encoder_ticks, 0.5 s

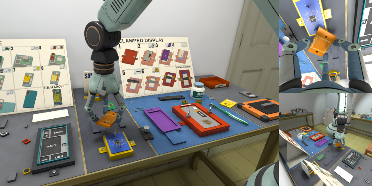R joints 12 26 101 3 44 -11, 471 -103 77, 1 0 -100, 100 -6 1, 56, tips 0 -45 147, 26 16 147, -27 16 147. Torso joints 243. Camera 210 358 393, 28 -87 -41, -95 -32 4
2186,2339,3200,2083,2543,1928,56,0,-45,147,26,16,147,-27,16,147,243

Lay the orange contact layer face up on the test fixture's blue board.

2131,2287,3322,2071,2478,1514,41,0,-37,146,24,11,146,-25,11,146,243
